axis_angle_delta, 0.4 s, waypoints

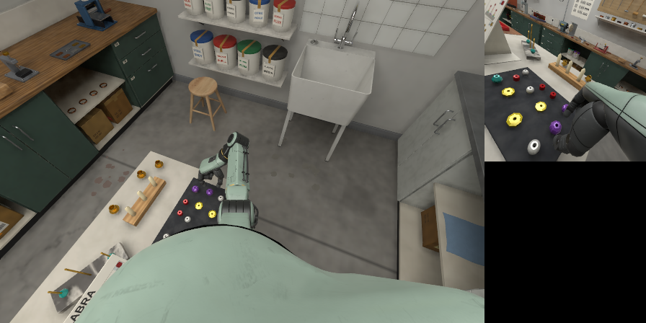R 591 -40 73, -24 10 -97, 38 93 0, 27, tips 19 24 149, 20 88 150, 8 52 90, -13 49 79. Base. Camera 97 -23 953, 53 -18 -83, -32 -95 0

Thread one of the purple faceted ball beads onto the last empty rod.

position: -0.3 1.5 -4.5; gripper: 2.7; thumb: 0.0 0.0 0.0; index: -0.1 0.0 0.0; middle: 0.0 0.0 0.0; ring: 0.0 0.0 -0.1
base: 0.0 0.0 0.0
